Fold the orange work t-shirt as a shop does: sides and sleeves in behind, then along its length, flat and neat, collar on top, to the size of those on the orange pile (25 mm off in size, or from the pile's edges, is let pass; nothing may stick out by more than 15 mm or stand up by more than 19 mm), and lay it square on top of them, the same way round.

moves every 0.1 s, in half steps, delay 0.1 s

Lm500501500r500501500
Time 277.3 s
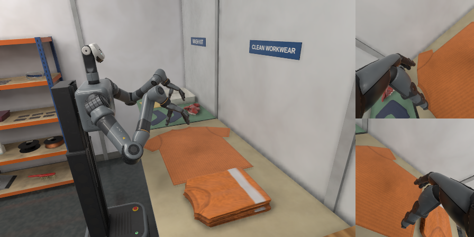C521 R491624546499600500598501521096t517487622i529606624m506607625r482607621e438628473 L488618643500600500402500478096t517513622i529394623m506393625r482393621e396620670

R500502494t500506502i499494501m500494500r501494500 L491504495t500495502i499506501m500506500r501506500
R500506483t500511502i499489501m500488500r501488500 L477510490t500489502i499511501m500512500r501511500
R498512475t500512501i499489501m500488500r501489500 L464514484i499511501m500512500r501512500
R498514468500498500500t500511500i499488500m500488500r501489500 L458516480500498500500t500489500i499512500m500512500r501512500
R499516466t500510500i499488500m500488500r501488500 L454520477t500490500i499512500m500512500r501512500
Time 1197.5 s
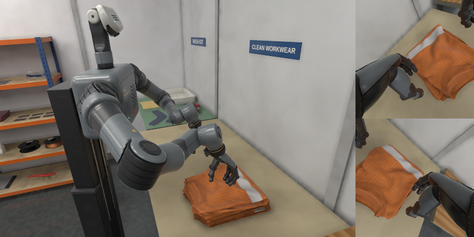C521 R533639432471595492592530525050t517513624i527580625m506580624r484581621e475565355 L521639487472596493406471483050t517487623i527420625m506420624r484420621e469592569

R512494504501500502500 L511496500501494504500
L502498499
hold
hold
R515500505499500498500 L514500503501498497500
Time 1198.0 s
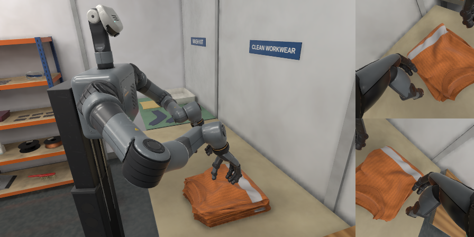C521 R536638433470595492592531526050t517513624i527580625m506580624r484581621e478565356 L522638487470595493407469480050t517487623i527420625m506420624r484420621e471592567

R534500510 L533498506
R546498514500500496500 L545498510500498496500e518488497
R552498516502500495500 L552498511500498496500
R557498518502500495500 L555496513502498495500
R561496518501500493500 L558494511501498493500
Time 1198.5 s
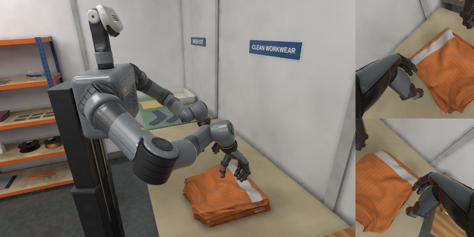C521 R548638436473596493593528526050t517513624i527580625m506580624r484581621e484567362 L534638490473596494407473477050t517487623i527420625m506420624r484420621e476590565

R564496520501500493500 L562496514501498493500
R567496521501500493500e532500537 L564496515501498493500
R567498521501500493500 L566494514501498493500
R568498520501500493500 L565496513501498493500
R567496521501500493500 L564496513501498493500
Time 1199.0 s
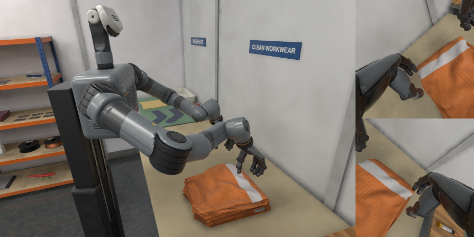C521 R565638441478597494594523526050t517513624i527580625m506580624r484581621e491568371 L550636493479598494406478475050t517487623i527420625m506420624r484420621e480588563

R562496520501500493500 L559496513501498493500e523486487
R557496518501500493500 L555496513501498493500
R552498516501500493500 L549496510
R546498514502500495500 L544496508502498495500
R537498511502500495500 L537496507
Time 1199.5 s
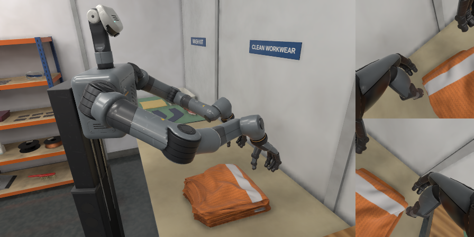C521 R581637446483598495595517526050t517513624i527580625m506580624r484581621e498568383 L566635497483598495405483474050t517487623i527420625m506420624r484420621e486585559

R519498505 L519498505501500497500
hold
hold
hold
R500500500
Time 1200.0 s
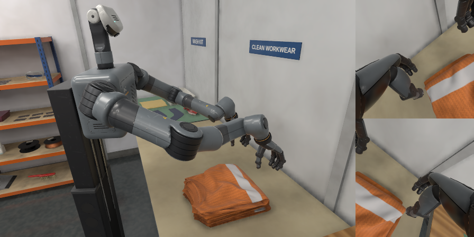C521 R585637447485599496595515527050t517513624i527580625m506580624r484581621e499569387 L570635497485599496405484473050t517487623i527420625m506420624r484420621e488584557

hold
R501504502 L500504500
R500514500e502510499 L500514500e501512502
R499528498e502526499 L500528500e501528502
R499542498e500538500 L500542500e500540500
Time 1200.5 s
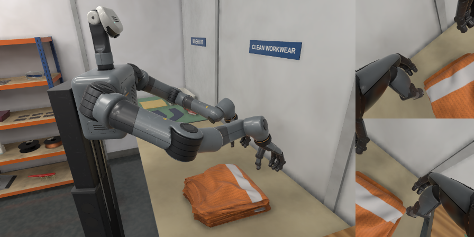C521 R585639447485599495595515527050t517513624i527580625m506580624r484581621e499570387 L570638497485599496405485473050t517487623i527420625m506420624r484420621e488585557

R500550500e499544503 L500550500e497542499
R500546500e499542503 L500546500e498540501
R500538500e501538502 L500538500e500538500
R500534500e500536500 L500536500e500538500
R498536501e500538500 L499536498e500538500
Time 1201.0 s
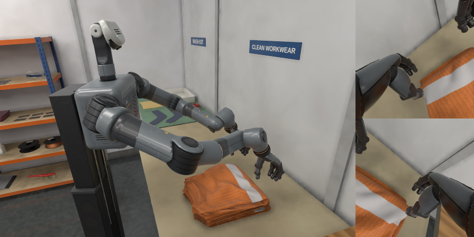C521 R585651447485599496595516526050t517513624i527580625m506580624r484581621e499581387 L570650498485599496405484473050t517487623i527420625m506420624r484420621e488596557

R498536501e500538500 L499536498e501538502
R500538500e500538500 L500536500e501540502
R502540499e501540502 L500540500e498542501
R500538500e500540500 L500538500e498540501
R498528501e501534497 L500530500e501536504
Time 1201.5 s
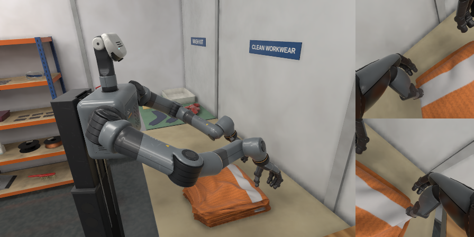C521 R585663447485599496595515527050t517513624i527580625m506580624r484581621e499593387 L570661497485599496405484473050t517487623i527420625m506420624r484420621e488609557

R500514500e501522497 L500514500e501522504
hold
hold
hold
hold
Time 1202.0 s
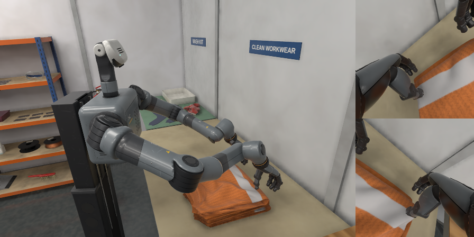C521 R585664447485599496595515526050t517513624i527580625m506580624r484581621e500596387 L570663497485599496405485473050t517487623i527420625m506420624r484420621e488612557

hold
R500504500 L500504500
R497508499 L498508501
R497512499 L498512501
R500512500 L500512500
R500510500 L499512498
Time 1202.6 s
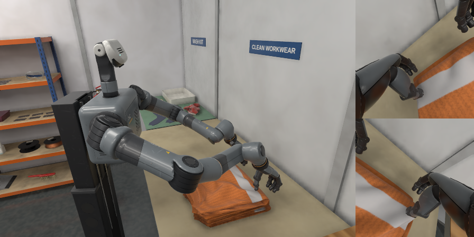C521 R585667447485599496595515527050t517513624i527580625m506580624r484581621e499597387 L570665498485599496405484473050t517487623i527420625m506420624r484420621e488613557

R500510500 L499512498
R500512500 L500510500
R500510500 L500510500
R500510500 L500512500
R500512500 L500512500
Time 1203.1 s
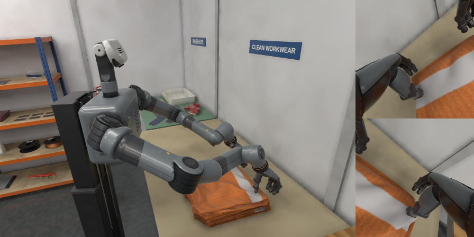C521 R585669447485599496595515526050t517513624i527580625m506580624r484581621e499598388 L570668497485599496405484473050t517487623i527420625m506420624r484420621e487613556

R500512500 L500510500
R500510500 L500510500
R500512500 L500512500
R499512498 L498512501
R500512500 L498512501
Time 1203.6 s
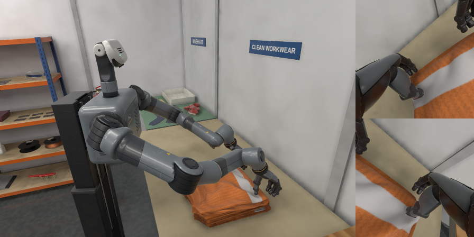C521 R585672447485599495595515527050t517513624i527580625m506580624r484581621e499600389 L570671497485599496405484473050t517487623i527420625m506420624r484420621e487614555

R500510500 L500512500
R498510501501500502500 L500512500
R500510500 L500510500
R500508500 L500508500
Lt501499501
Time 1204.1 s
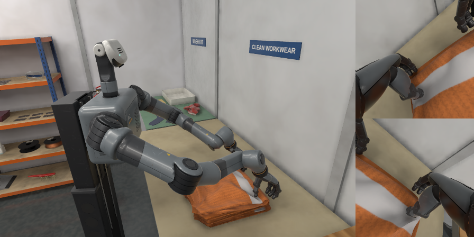C521 R585675447484599496595516527050t517513624i527580625m506580624r484581621e499601390 L570674497485599496405484473050t517487623i527420625m506420624r484420621e487615555

Rt500500499 L500500500
hold
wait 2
Lt500498500
hold
Rt500501501 Lt500498499
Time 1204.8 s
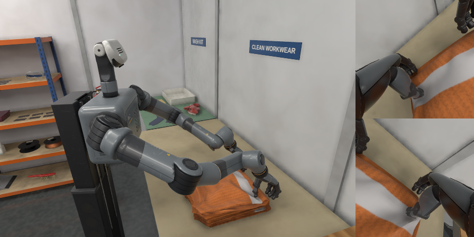C521 R585675447484599496595516527050t517513624i527580625m506580624r484581621e499601390 L570673497485599496405484473050t517486624i527420625m506420624r484420621e487615555

hold
R500502500
R500504500
R500506500
R500506500 L500502500
R502508499
R500500500 L500500500
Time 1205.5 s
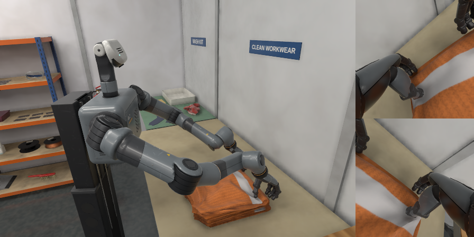C521 R585676447484599496595516527050t517513624i527580625m506580624r484581621e499601390 L570673497485599496405484473050t517486623i527420625m506420624r484420621e487615555

R500498500
Rt501501500
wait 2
Lt499499501
Rt500502499i500498500m500499500r500499500 Lt500498500i500502500m500501500r500502500
Rt500505500i500495500m500495500r500495500 L500502500498500505500t500495500i500505500m500505500r500505500
R497500499499500498500 L497504499496500512500
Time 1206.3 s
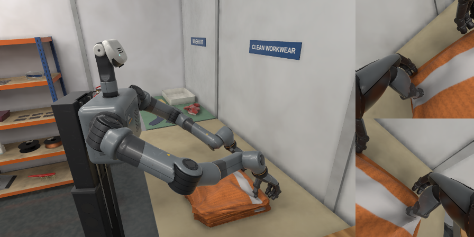C521 R585676447484599496595516527050t517514624i527580625m506580624r484580621e499601390 L570673497485599496405484473049t517486624i527421625m506420624r484420621e487615555

R495500498t500505500i500495500m500495500r500495500 L497504499496500512500t500495500i500505500m500505500r500505500
R495502498500500500500t500505500i499495500m500495500r500495500 L495504498t500496500i500505500m500505500r500505500
R495502498499500503500t500505500i499494500m500495500r500495500 L493502499t500496500i500505500m500505500r501506500
R493502499i499494500m500495500r500495500 L493502499t500496500i500505500m500505500r501506500
R493502499499500503500t500505500i499493500m500495500r500496500 L495500498t500496500i500505500m500505500r501506500
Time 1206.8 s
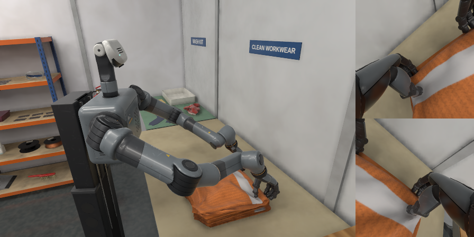C521 R583676446484599495595517526035t517520624i526572625m506571624r485571621e498601389 L568673497478597494406477474034t517480624i526429625m506429624r485429621e487615554

R495502498t500505500i499494500m500495500r500496500 L495500498t500496500i500505500m500505500r501506500
R495502498499500503500t500505500i499493500m500495500r500496500 L493500499t500495500i500505500m500505500r501506500
R495500498500500504500t500505499i499493499m500495500r500496500 L493500499t500495500i499506500m500505500r501506500
R495500498t500506499i499493499m500495500r500496500 L495500498t500494500i499506500m500505500r501506500
R495500498499500503500t500505500i499494500m500495500r500496500 L495500498499500503500t500494500i499506500m500505500r501506499
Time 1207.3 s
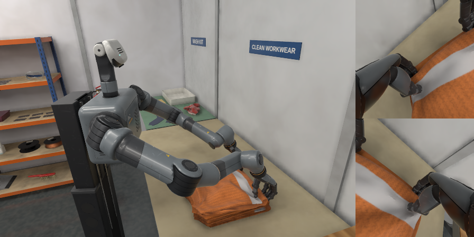C521 R582676446481598495595519526019t517526623i525562625m506563625r486565621e498601388 L567673497478597494406477474023t517475624i525436625m506436625r486439621e487615555

R495502498499500503500i500495500m500495500r500496500 L493502499t500494500i499507500m500505500r501506499
R495502498499500503500t500504500i499494500m500495500r500496500 L493502499t500493500i499507500m500505500r501506500
R493502499500500504500t500506500i499493500m500495500r500495500 L493500499t500493499i499508499m500505500
R493500499500500504500t500506499i499492499m500494499r500495500 L493500499t500492500i499509499m500506500r500505500
R495502498499500503500t500507500i499491498m500494500r500495500 Lt500496499i499509498m500507499r501506499
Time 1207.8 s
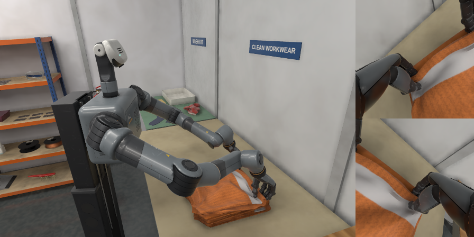C521 R581675446479598494594522526011t517530624i524557626m506558625r486559621e498601388 L565673496477597493406476474011t517470624i524443626m506442625r487446622e486616555

R496502500499500503500t500503499i500495498m500493499r500495500 L497500499t500497499i500504499m500507499
R497502499m500493499r500495500 Lm500508499
Rt500508498i500495498m500497498r501493500 Lt501490498i500504499m500502499
Rt501514497i500494498m500497498 Lt501485497i499507498m500502498
Rt501519495i499492497m500496497 Lt502480495i499509497m500503497
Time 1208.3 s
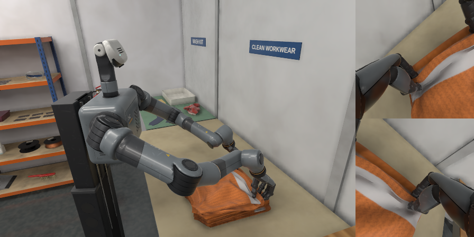C521 R580675445477597494594524526008t517527625i524551625m506553626r487551621e498600388 L565673496477597493406476474008t516473625i524449625m506448626r487451621e486616556

Rt501520495 Lt502480495i499510496m500505497
hold
hold
Ri499491497 Li499509497
Rm500495498
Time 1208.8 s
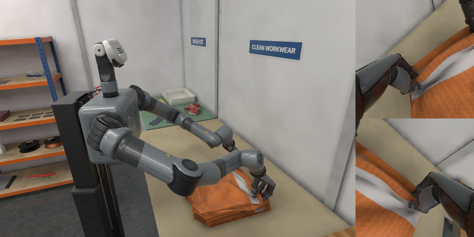C521 R580675445477597494594524526007t517529625i524551625m506553625r487549621e498600388 L565673496477597493407476474006t516471625i524450625m506448625r487451621e486616556

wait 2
Lt502481495
hold
R500498500499500498500 L498498501
R500496500 L500496500
R501492502501500497500 L503494501501500497500
R501490504502500495500 L505490502502502495500
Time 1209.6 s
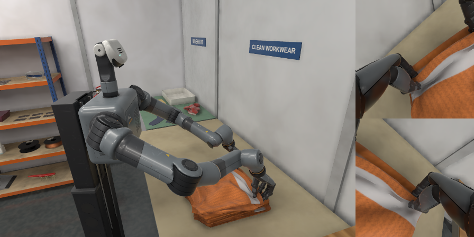C521 R580675445478597493594523526006t517530625i524552625m506554626r487549622e498600388 L564672496477597493406476474006t516470625i524449625m506447625r487451621e486616556

R504490505502500495500 L506490504502502495500
R507490506502500495500 L508490503502500495500
R509492507502500495500 L512492504500500496500
R509494507502500495500 L513494506500500496500
R510496509500500496500 L513496506501500493500
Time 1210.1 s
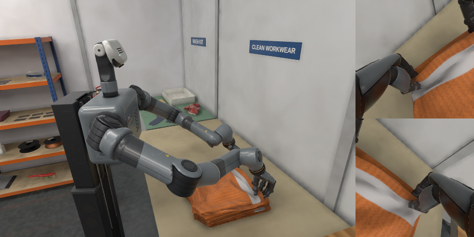C521 R581672446482598495595519526006t516530624i524551625m506553625r487549621e498600387 L567670497481598495405481474005t516470625i524449625m506447625r487451621e486615556

R510496509500500496500 L513498506501500493500
R510498509502500495500 L513502506502500495500
R509502507501500493500 L513504506502500495500
R509506505502500495500 L510506503500500496500
R506508504502500495500 L508508503500500496500
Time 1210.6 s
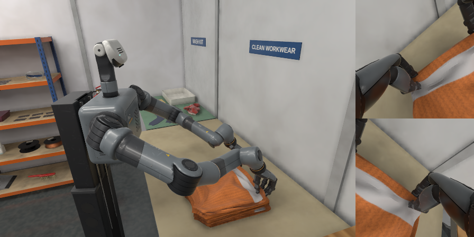C521 R584672449487599496596513526006t516530624i524551625m506553626r487549621e498601389 L571670498487599497404486474005t516470625i524449625m506447625r487451621e487615556

R504508505 L505508502
R501508504501500497500t502518495 L503508501501500497500
L503506501501500497500
R500504500
hold
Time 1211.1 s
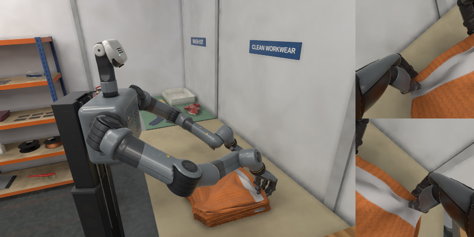C521 R585674450490599497596511526006t516530624i524552625m506554626r487549621e498602389 L572672499489599497404489474005t516470625i524449625m506447625r487451621e486615556

R500502500
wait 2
R502500499499498498500 L500500500501500497500
R503498501 L503498501
R505498502501500497500 L505496502501500497500
R507496501 L507496501500500496500
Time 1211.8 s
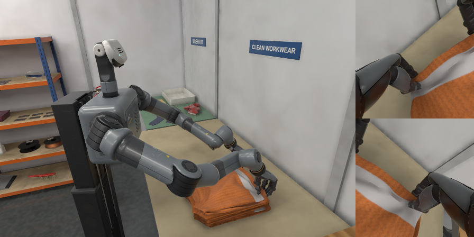C521 R585673450491600497596510527006t516530624i524552625m506554626r487549621e498602389 L572671499490599498404490474005t516470625i524449625m506447625r487451621e486615556

R507500501501500497500 L507500501500500496500
R507500501500500496500 L507502501
R504502500 L507502501501500497500
R504504500501500497500 L504502500
R503504501 L502504499499500498500
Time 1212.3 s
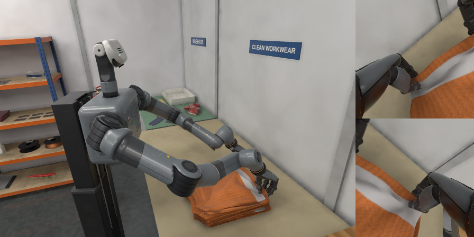C521 R587673450493600498596507527006t516530624i524552625m506554626r487549621e498602390 L574671499493600498404493474005t516470625i524449625m506447625r487451621e486615555

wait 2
L501500502
Lm500504498r500501500
R503500501501500497500t501510497i500499499m500502499r499507501 L503500501501500497500t502490497i500501499m500497500r499493501
Rt501495499i501516501m500516500r499516501 L503500501502500495500t501505499i501484502m500483501r498482501
R504500500500500496500t500484499i502525500m500521500r498527501 L503502501502500495500t501516499i502477500m500480500r498473500
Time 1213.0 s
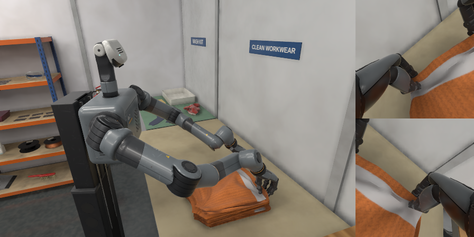C521 R587674450494600498596506527006t516530624i524552625m506555626r487550622e498603390 L574671499494600498404494474006t516470625i524447626m506446625r487449622e486616556

R504500500502500495500t500482500i502523499m500517499r498524499 L504502500502500495500t500518499i502476498m500479499r498481499
R508500503502500495500i502516498m500513499 L509500501502500495500t500516499
R512498504502500495500t500495500i501507499m500507499 L512500502500500496500t500511499i501493499r499494499
R515500505502500495500 L514500503500500494500
R516500502502500495500 L515500505501500493500t500501500e506494500
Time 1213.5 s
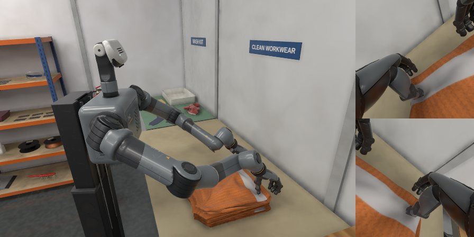C521 R589674451499600500596501527050t516513624i527580625m506579625r485579621e497604390 L576671500499600500404499473052t517489623i527420624m506421625r485423621e486616555

R515498505502500495500 L515500505502500495500t500497501
R517500504500500494500 L517500504502500495500t500495501
R517500504500500494500 L514500503500500496500t500495500
R514500503502500495500 L514500503500500496500t500495500
R515498505502500495500t501501500 L517500504502500495500
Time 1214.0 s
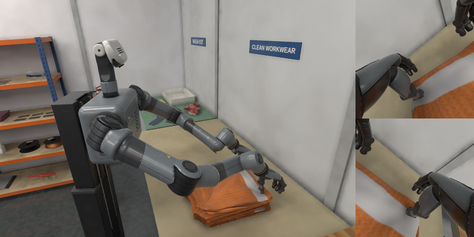C521 R594673452504600501596496527051t516513624i527580625m506580624r484580621e498605393 L581671501504600501404504473052t517488624i527420625m506420625r484420621e487615554

R517500504502500495500 L517500504502500495500t500496500
R517500504 L517502504
R517500504 L517500504
R515494505 L517494504t501497500
R514486503t500502500 L515488505
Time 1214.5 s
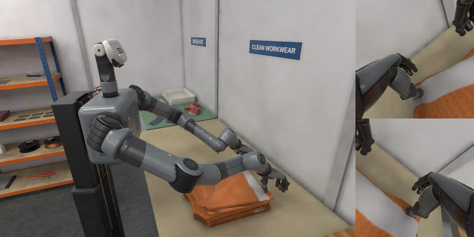C521 R598673453507600502596493527051t517513624i527580625m506580624r484580621e499605397 L585671502506600502404507473050t516486624i527420625m506420625r484420621e489615553

R512482504t500501500 L512482504499500498500
R510480504 L510478503
R504476500499500503500e508480499 L504474500500500500500
R497470499t499499500e508476488 L500470500499500503500t500501500
R491464495499500503500e504480477 L493466499500500504500
